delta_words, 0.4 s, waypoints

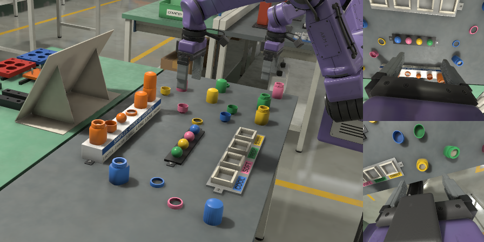R 365 483 1504, 0 100 0, 43 0 90, 94. L 62 430 1210, 0 100 0, -43 0 -90, 94. Base. Camera 682, 4 42 90, 100 -9 0

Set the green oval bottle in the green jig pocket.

R right 1 away 1 tipaway 0 L right 1 away 1 tipaway 0 B503500558
